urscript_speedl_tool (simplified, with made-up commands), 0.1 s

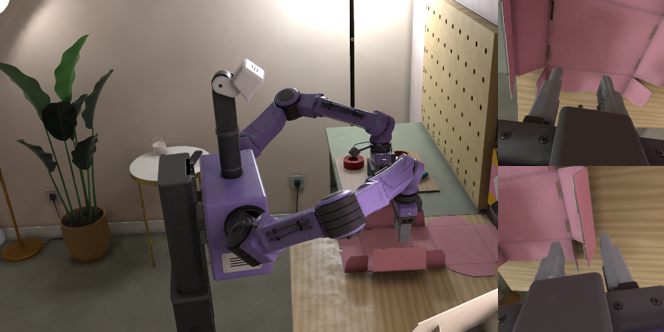R 355 884 1392, 0 98 18, 0 18 -98, 44. L 354 884 1660, 0 98 -17, 0 -17 -98, 44. Base. Camera 1063, -4 42 91, 100 8 0

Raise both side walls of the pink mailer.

right: speedl(in_tool([-0.007, 0.046, 0.002, -0.09, 0.03, -0.01]), a=5)
right: rq_move(135)
left: speedl(in_tool([0.013, -0.185, -0.022, 0.08, -0.04, 0.08]), a=5)
left: rq_move(134)
set_base([0.000, 0.000, 0.00])
